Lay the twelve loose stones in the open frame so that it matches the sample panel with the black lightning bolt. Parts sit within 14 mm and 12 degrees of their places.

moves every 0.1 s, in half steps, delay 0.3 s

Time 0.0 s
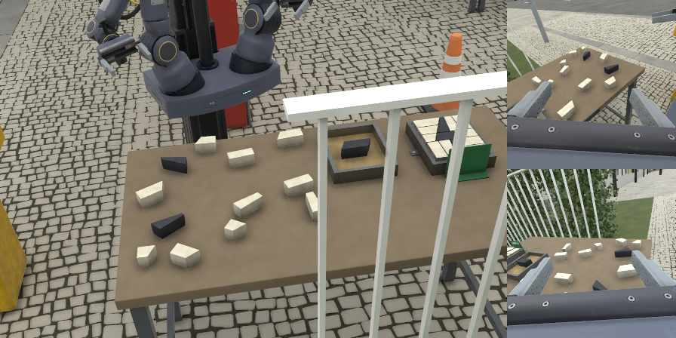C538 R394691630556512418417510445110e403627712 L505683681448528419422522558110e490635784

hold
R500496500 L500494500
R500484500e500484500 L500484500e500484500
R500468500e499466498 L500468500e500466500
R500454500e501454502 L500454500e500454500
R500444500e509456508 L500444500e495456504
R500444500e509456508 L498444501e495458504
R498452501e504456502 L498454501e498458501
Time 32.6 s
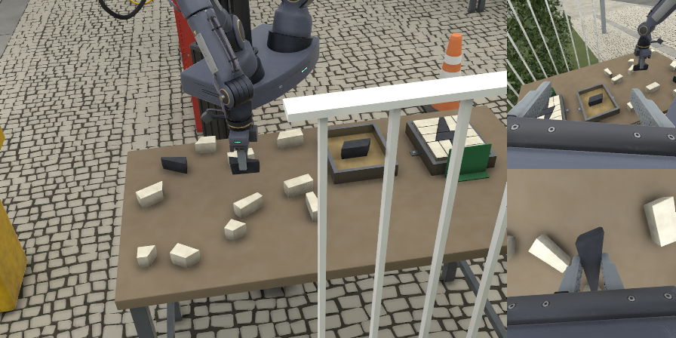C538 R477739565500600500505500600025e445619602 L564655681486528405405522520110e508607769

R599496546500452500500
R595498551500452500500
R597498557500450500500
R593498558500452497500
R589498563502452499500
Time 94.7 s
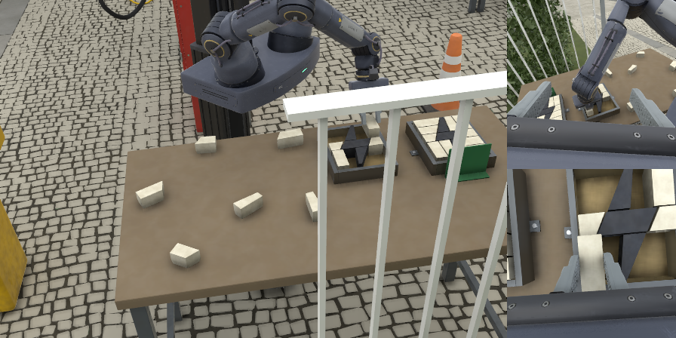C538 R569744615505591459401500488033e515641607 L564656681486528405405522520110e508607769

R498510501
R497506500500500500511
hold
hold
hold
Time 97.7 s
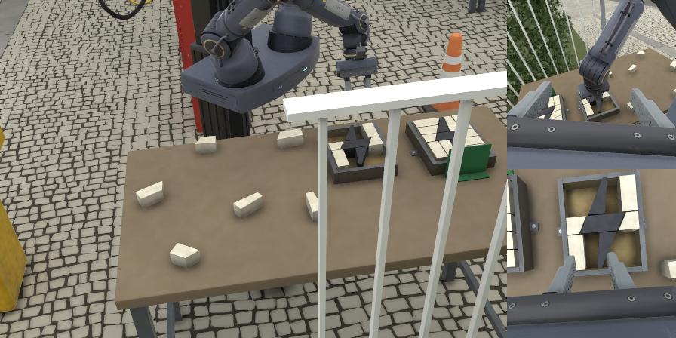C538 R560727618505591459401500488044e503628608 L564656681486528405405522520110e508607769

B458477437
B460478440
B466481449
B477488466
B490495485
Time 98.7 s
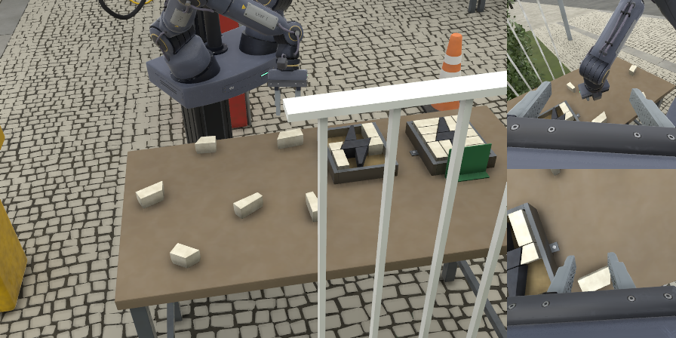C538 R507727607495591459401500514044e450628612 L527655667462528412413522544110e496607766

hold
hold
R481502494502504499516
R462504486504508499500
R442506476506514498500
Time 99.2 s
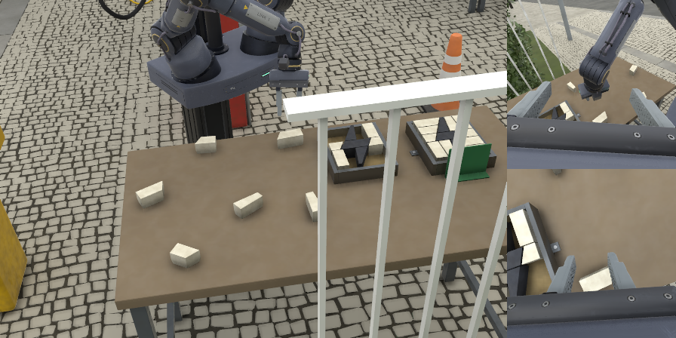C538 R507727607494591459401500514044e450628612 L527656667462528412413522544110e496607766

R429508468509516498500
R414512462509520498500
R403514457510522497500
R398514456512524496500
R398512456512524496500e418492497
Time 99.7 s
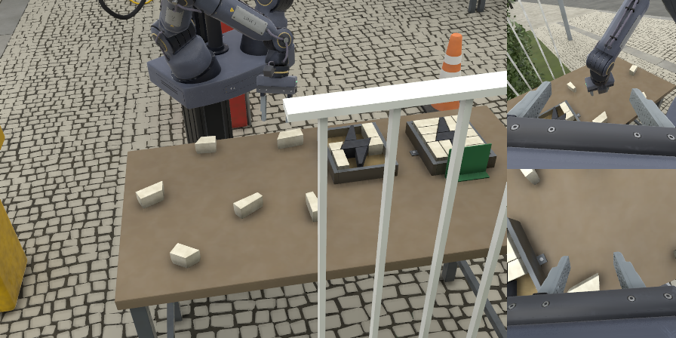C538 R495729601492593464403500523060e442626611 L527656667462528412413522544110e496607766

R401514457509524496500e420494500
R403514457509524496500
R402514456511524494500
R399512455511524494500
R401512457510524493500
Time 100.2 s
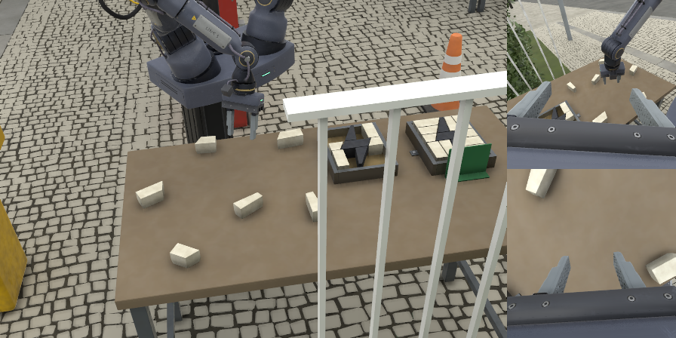C538 R470733590489596475410501543060e421623610 L527656667462528412413522544110e496607766

R402512456508524494500
R402514456510524493500
R402514456510524493500
R403514457507524492500
R402512456507524492500
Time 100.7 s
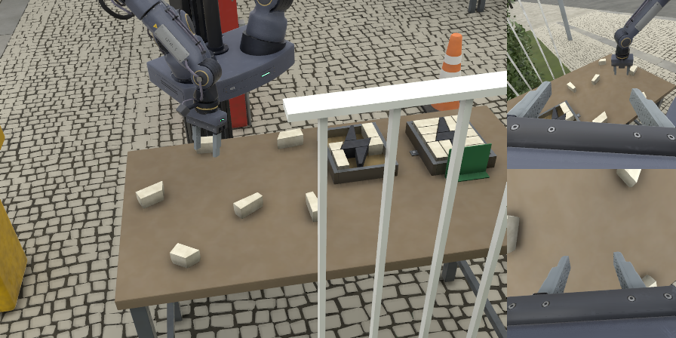C538 R444737578490599487421500562060e405622613 L527655667462528412413522544110e496607766

R405514456507524492500
R406516458508524491500e449530495
R420518463507520492500e454532495
R432518469505518494500
R453518477502512496500
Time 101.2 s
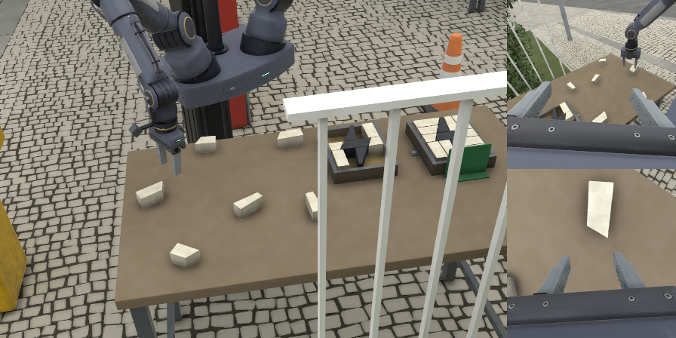C538 R420741566495600496436500577060e393625614 L527655667462528412413522544110e496607766

R470518487500508497500
R486512495
R496504501500502500500
hold
hold
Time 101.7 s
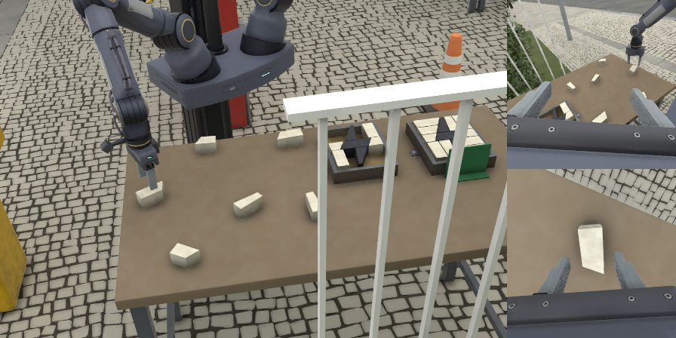C538 R406746560500600500446500584060e384633612 L527655667462528412413522544110e496607766

hold
R501498502
hold
R502498503
hold
R501498502
hold
R501500502
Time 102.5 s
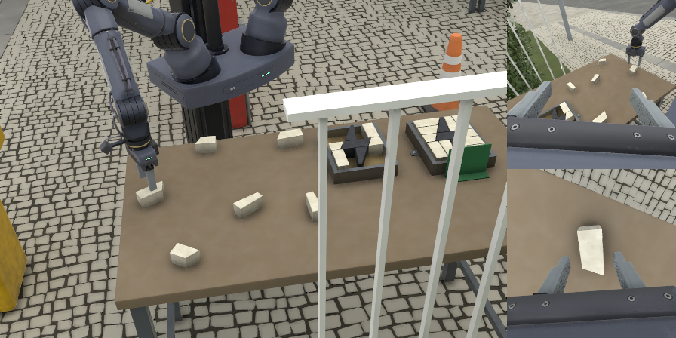C538 R406746560500600500446500584060e384633612 L527655667462528412413522544110e496607766

R501516502
R501532502500502500500
R500536503
R500528503
R500520503
R501516502
hold
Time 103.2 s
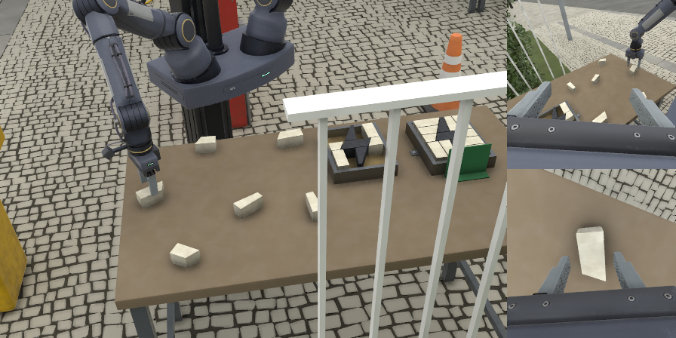C538 R406751560500600500447500585060e384636610 L527655667462528412413522544110e496607766

hold
hold
R500498503500500500460
R500498503500500500460
R501498502500500500460
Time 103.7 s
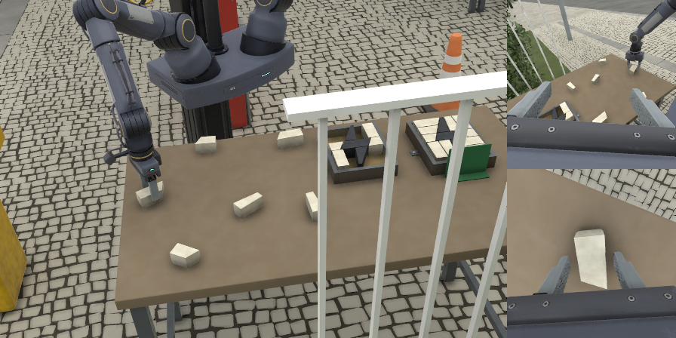C538 R406755560500600500447500585060e384638608 L527655667462528412413522544110e496607766

R501498502
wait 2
R500498503500500500460
R500498503500500500460
R501498502500500500490
R501498502500500500490
R501498502500500500490
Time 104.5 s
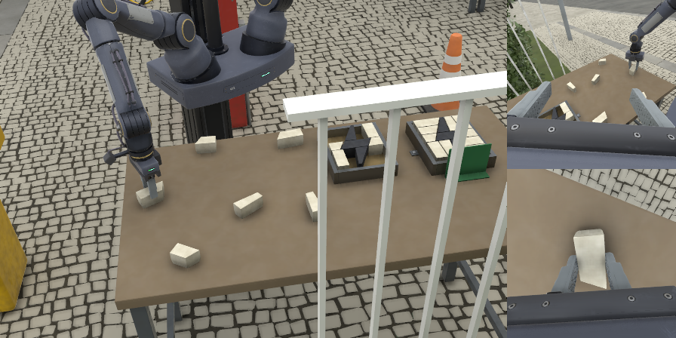C538 R406755560500600500447500585037e384638608 L527655667462528412413522544110e496607766

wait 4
R500484503
R500466503
R504444502
R515430506500504500500
R542428519500506500500
R571438532500508500500
R593458541500508500500
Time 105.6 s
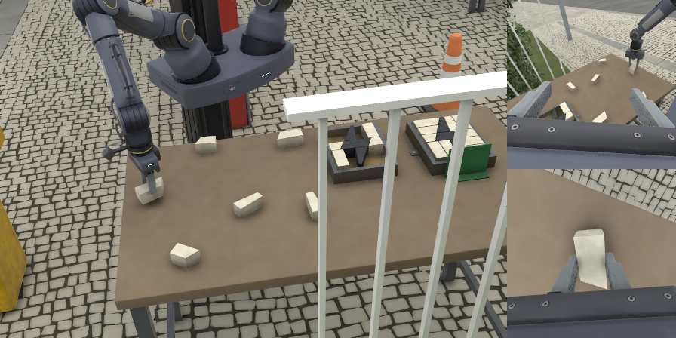C538 R407750560500600500447500585037e384635610 L527655667462528412413522544110e496607766

R599478543500510500500
R603492545500510500500
R603496545500508500500
R603498545500508500500e540500483
R602498546500510500500
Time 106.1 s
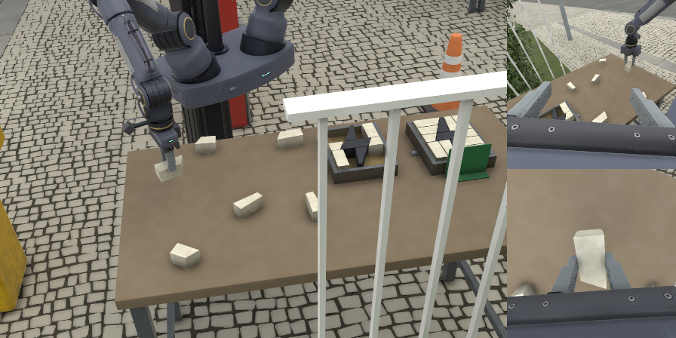C538 R425737567500600500453500588037e392625615 L527655667462528412413522544110e496607766

R605498547502510499500
R605496547500508497500
R603496545499508498500
R603496545500510500500
R601498545500510500500
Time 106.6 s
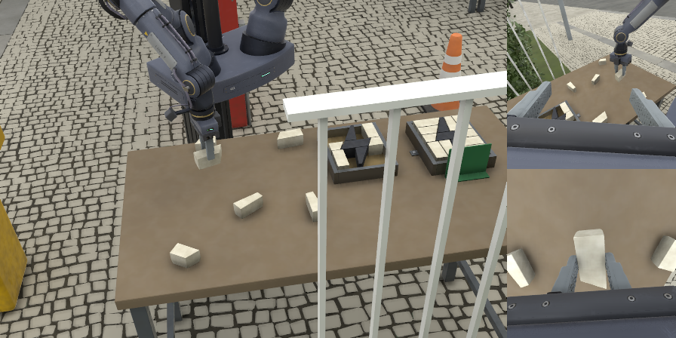C538 R451737579500600500461500592037e404625611 L527655667462528412413522544110e496607766

R603498545500508500500
R603496545499508498500
R603496545499510498500
R603496545500510497500
R603498545502508499500e579524496
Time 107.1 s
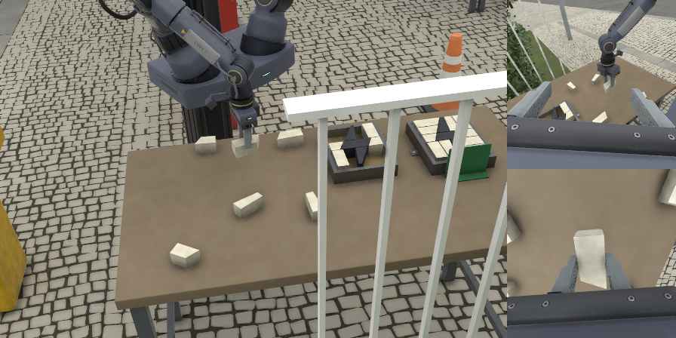C538 R477737590500600500468500595037e422626607 L527656667462528412413522544110e496607766

R601498545500508500500e579526499
R601496545500510500500
R602496544499510498500
R602496544499508498500
R601498545500508500500
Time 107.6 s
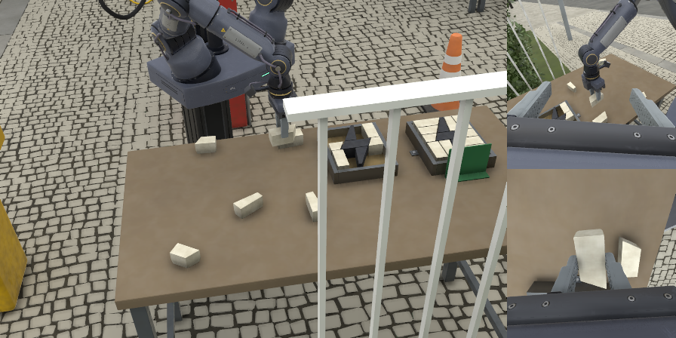C538 R504737601500600500476500597037e442631606 L527655667462528412413522544110e496607766

R597498543500508500500
R590500540499508498500
R575500534500506497500
R552504523500504497500
R536506515500504500500
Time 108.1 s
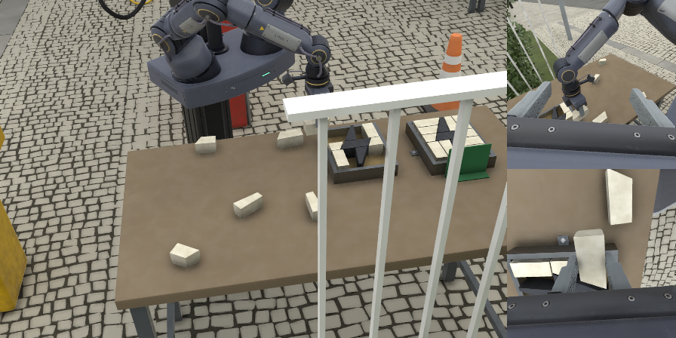C538 R530737612499600500484500599037e463639611 L527656667462528412413522544110e496607766

hold
R504498502
hold
hold
hold
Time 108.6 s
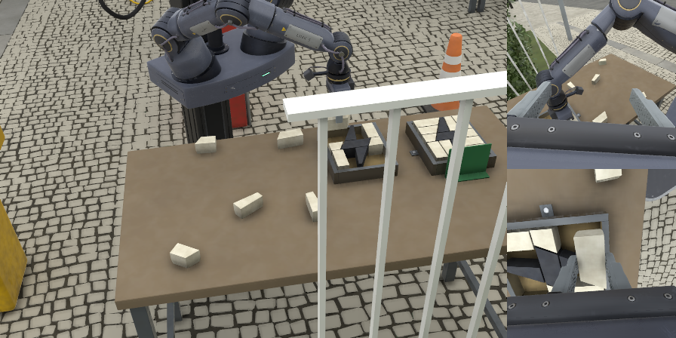C538 R544739618499600500488500599037e474644616 L527656667462528412413522544110e496607766

hold
R496496501
R494498499
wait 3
R496510501
R494524502500500497500
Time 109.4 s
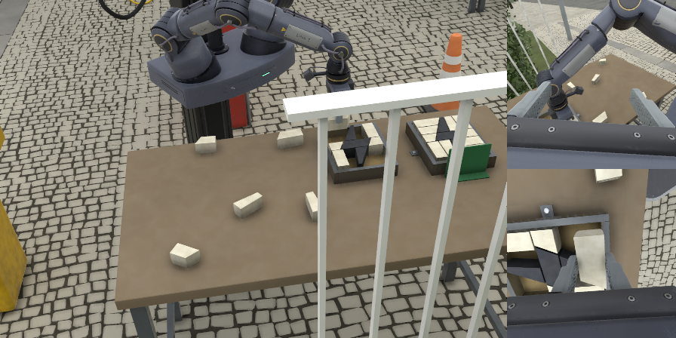C538 R544739617500600500488500599037e474644616 L527656667462528412413522544110e496607766

R493534500
R497534500
R500530500
R498528501e508522494
R497522500e505520494
R498516501
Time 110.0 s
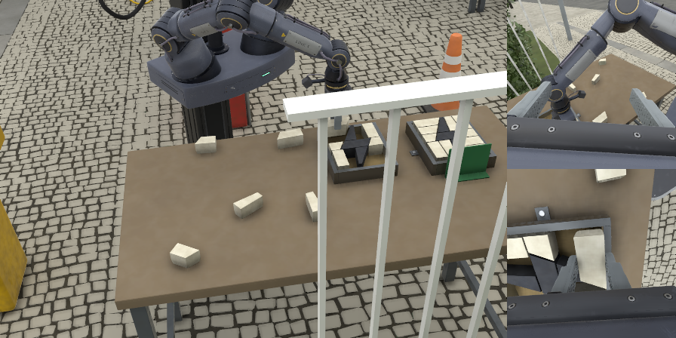C538 R543745617501600500488500599037e475647615 L527656667462528412413522544110e496607766

R498510501
R498506501500500500511
hold
hold
hold
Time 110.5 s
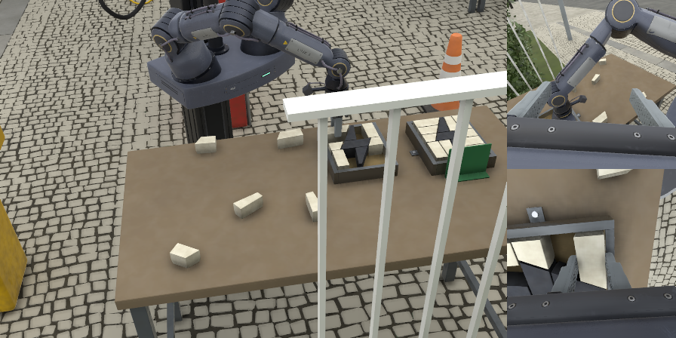C538 R543751617501600500488500599037e476651614 L527655667462528412413522544110e496607766

hold
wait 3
R497480500
R493462498500498500503
R478454481500494500500
R459462458500490500500
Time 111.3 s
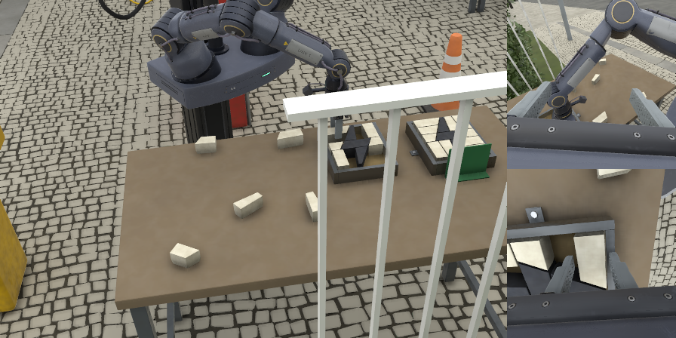C538 R543752617501600500488500599048e476651614 L527656667462528412413522544110e496607766

R439474435500488500500
R428486424500486500500
R421494417500484500500
R420498415500484500500
R420498415500484500500e430500460
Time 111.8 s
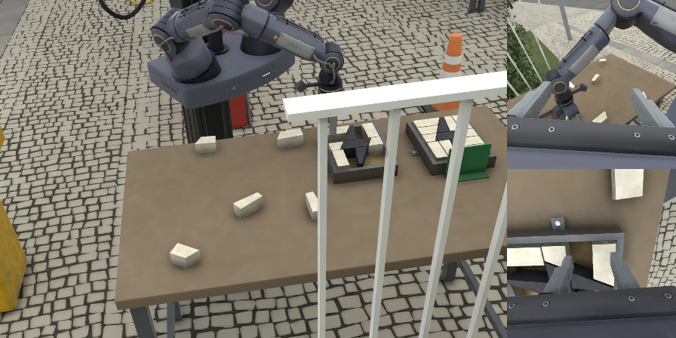C538 R536743610501600500482500598051e468645611 L527656667462528412413522544110e496607766

R421498417500484500500e430504463
R421498417500484500500
R422498419498484501500
R421498417498484501500
R425498419500484500500
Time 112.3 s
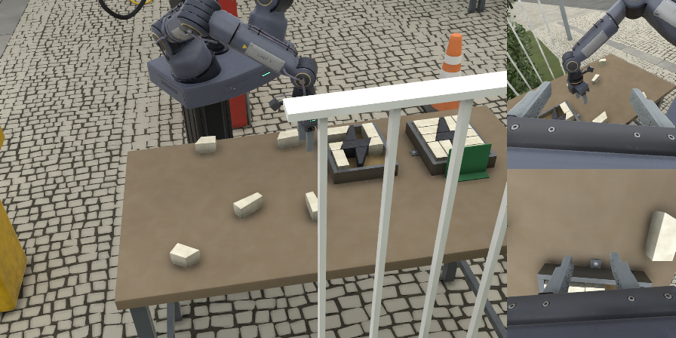C538 R516742588501600501468500595051e450643601 L527655667462528412413522544110e496607766

R423500417500486500500
R423500417500486500500
R422500419498484501500
R422500419498484501500
R433504430500486500500e459526485
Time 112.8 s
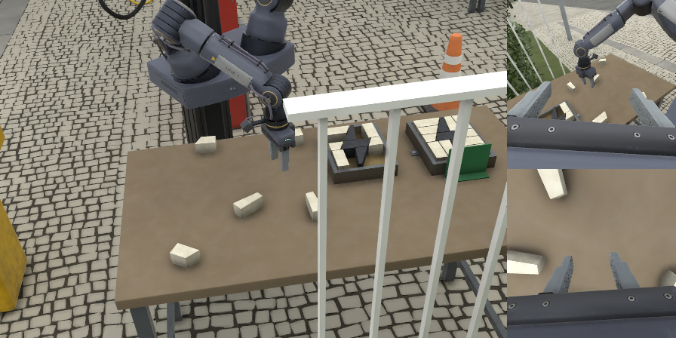C538 R496742567501600501455500589051e435645595 L527656667462528412413522544110e496607766

R443508440500488500500e468530484
R460514460500490500500
R475516474
R489510488
hold
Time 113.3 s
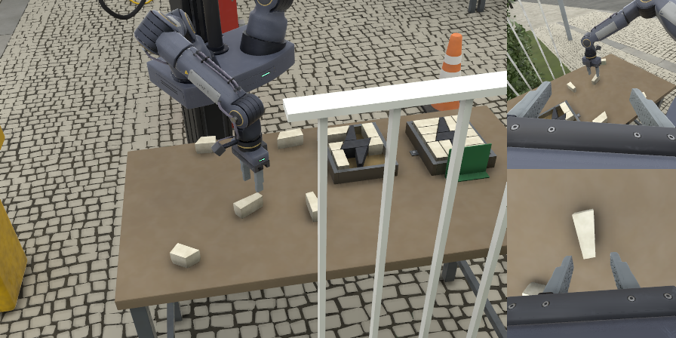C538 R478744547500600501444500583051e424650592 L527655667462528412413522544110e496607766

hold
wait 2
R501498504500498500500
hold
R502498503
hold
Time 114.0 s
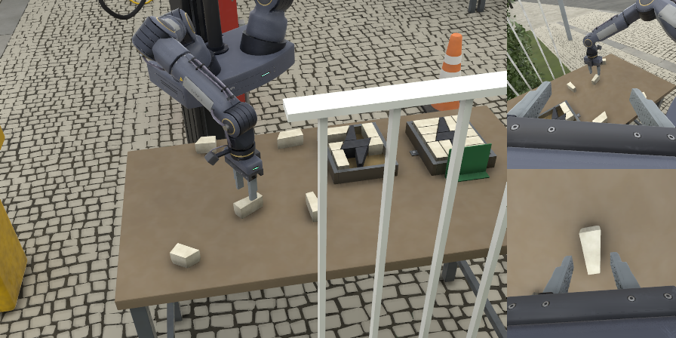C538 R475746543500600500442500581051e423653590 L527655667462528412413522544110e496606766

hold
hold
R497516502498502501500
R497532502
R500536503
R498524501
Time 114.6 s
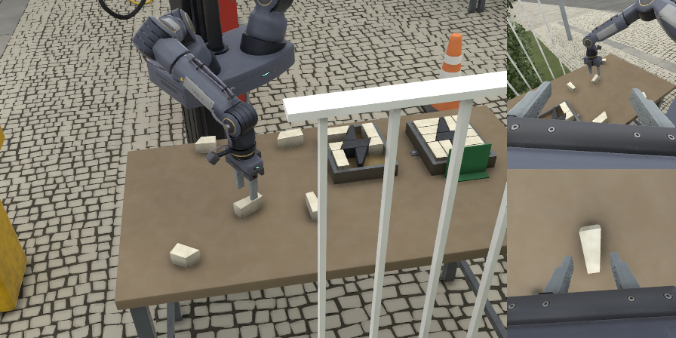C538 R476746544500600501441500581051e423653590 L527655667462528412413522544110e496606766

R500516503
R498512501
hold
R498502501
hold
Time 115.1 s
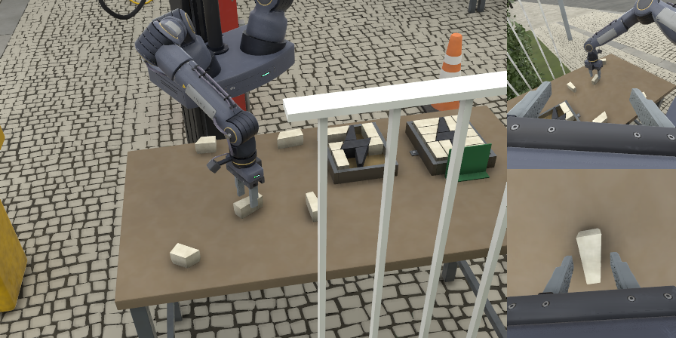C538 R475753544500600500442500582051e424656589 L527655667462528412413522544110e496606766

R500498503500500500460
R500498503500500500460
R501498502500500500460
hold
R500498503500500500460
R498498501500500500465
hold
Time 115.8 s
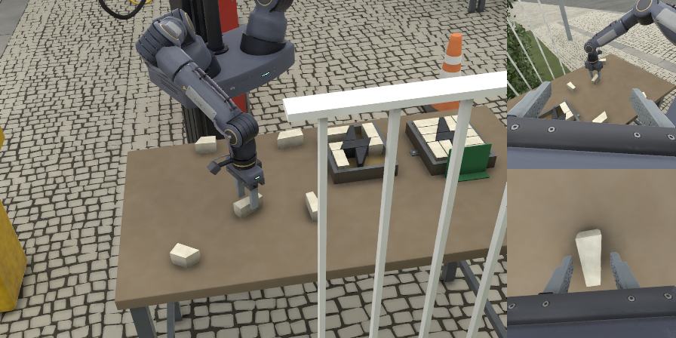C538 R475754544500600500442500582049e424657589 L527655667462528412413522544110e496606766

hold
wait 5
R500484503
R500466503497502500500
R505446504497512500500
R510434507500526500500
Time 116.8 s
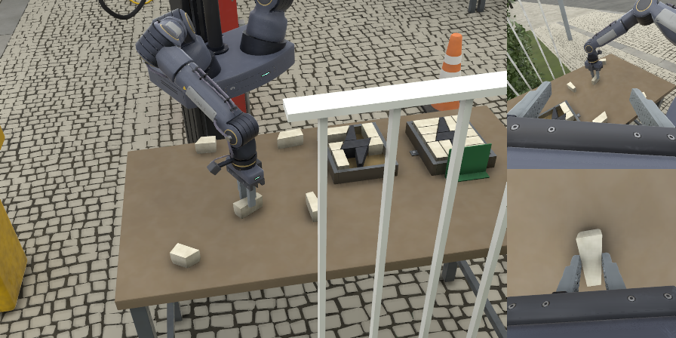C538 R475754544500600500442500582028e424657589 L527655667462528412413522544110e496606766

R530432517502544499500
R551442529500556500500
R570458540500562500500
R578474544500562500500
R581488545500562500500e557496513
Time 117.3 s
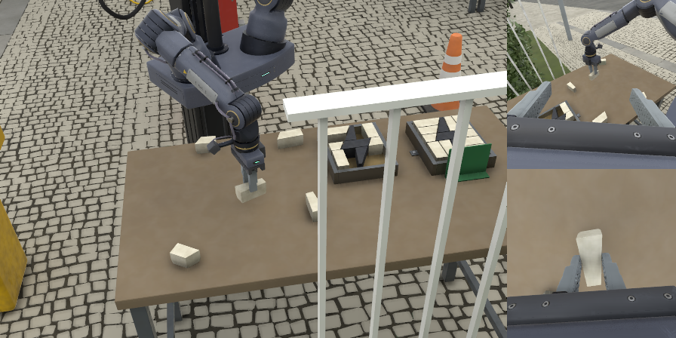C538 R480740546500600500462500593028e425649592 L527655667462528412413522544110e496607766

R585494547500564500500e560502513
R582498546499564498500
R582496546499564498500
R582496546499564498500
R585496547500564500500
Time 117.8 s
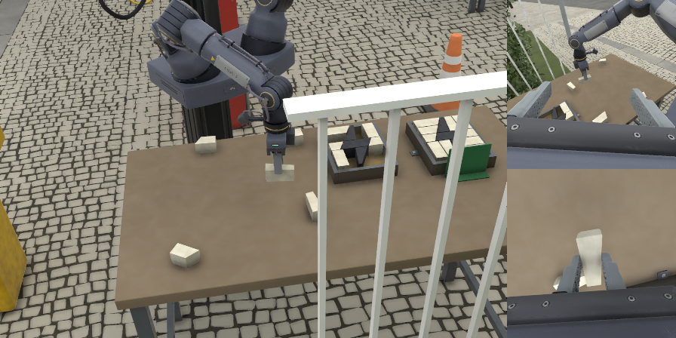C538 R500736557499600500516500599028e439645596 L527656667462528412413522544110e496607766

R582498546500562500500
R582498546500564500500
R581498545499564498500
R581496545499564498500
R581498545499562498500
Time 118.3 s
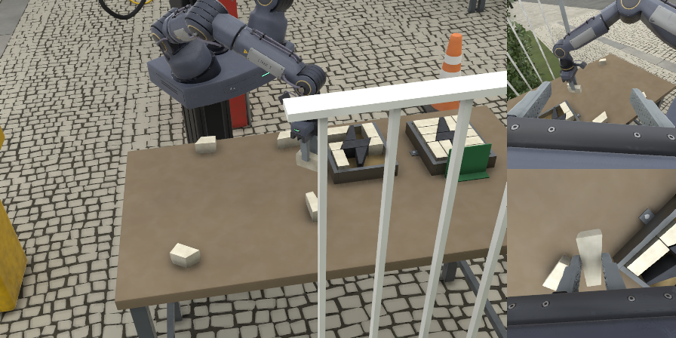C538 R521736568499600500566501575028e456646602 L527656667462528412413522544110e496607766

R579498543499560498500
R570500540499556498500
R558502534499546498500
R541504525502534499500
R526506515502524499500
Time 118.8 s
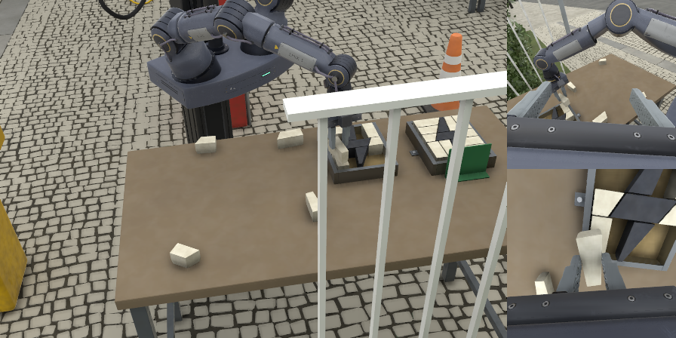C538 R542736579500600499596501529028e474652611 L527656667462528412413522544110e496607766

R513504508500514500500
hold
hold
hold
hold
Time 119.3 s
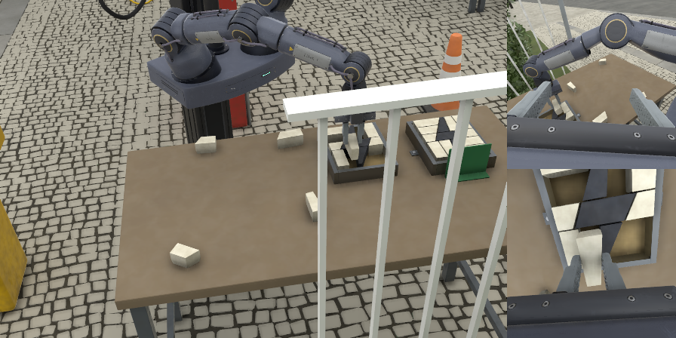C538 R551738584500600500600501505028e482659617 L527656667462528412413522544110e496607766

R496496501
R494496499
hold
hold
hold
R497512500
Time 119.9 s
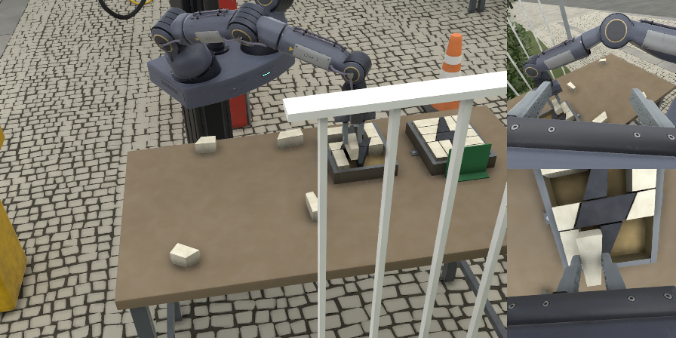C538 R551738584500600500600501505028e482659617 L527656667462528412413522544110e496607766

R497526500500500497500
R496534501
R497528500
R498526501
R498522501
R498518501
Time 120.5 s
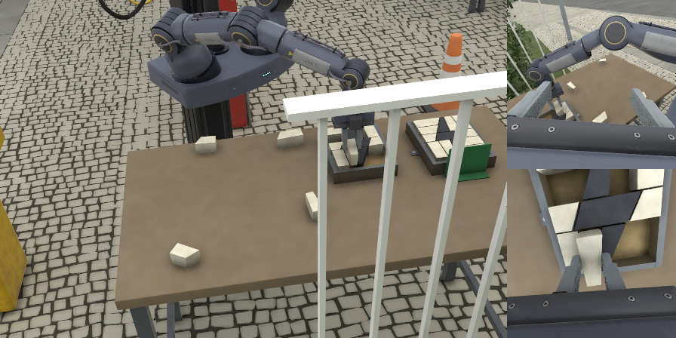C538 R550743584501600500600499505028e482660616 L527656667462528412413522544110e496607766

R497514500
R498510501
R498506501500500500510
R498502501500500500509
hold
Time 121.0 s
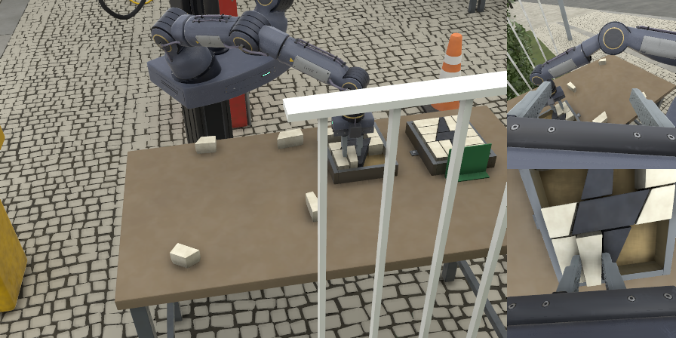C538 R550749584501600500600499505028e483664616 L527656667462528412413522544110e496607766

hold
hold
hold
hold
hold
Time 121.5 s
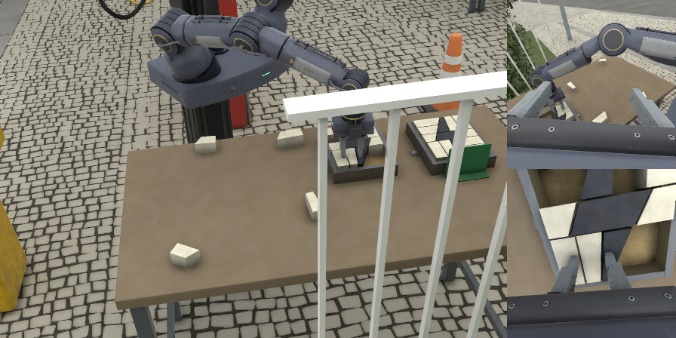C538 R550750584500600500600500505037e483665616 L527656667462528412413522544110e496607766

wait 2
R494482499500504500500
R489466496500508500522e486482491
R468460481504518499500e472472479
R445470466507528500500e457468469
R425480449509538498500
R415490443510542497500
R409494438510544497500
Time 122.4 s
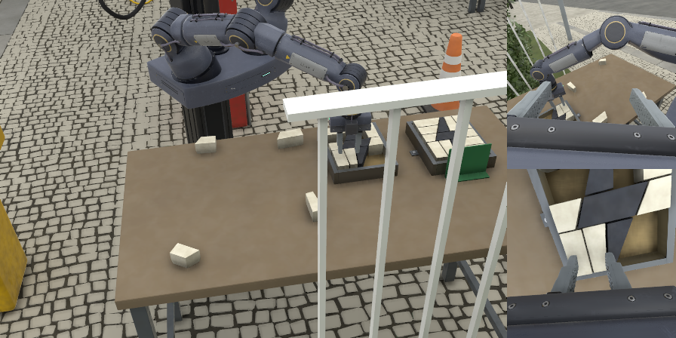C538 R546744581500600502600500496041e480661614 L527656667462528412413522544110e496607766

R409498438510546497500
R412498438512546496500
R410498440511546494500
R412498438508544494500
R411498437508544494500
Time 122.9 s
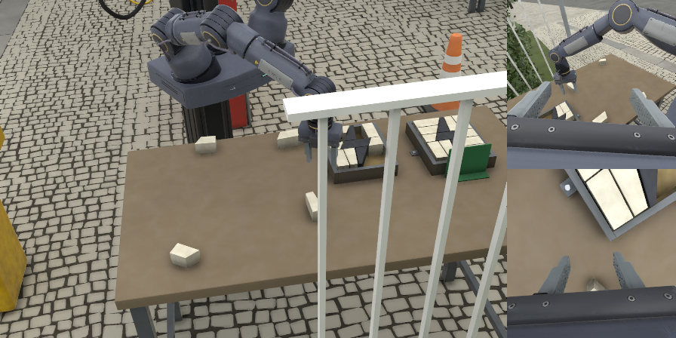C538 R525742566505599509591499459059e465654604 L527655667462528412413522544110e496607766

R411498437510546493500
R413498437508546491500
R413498437507544492500e432508476
R412498436506544491500
R414498434506544491500
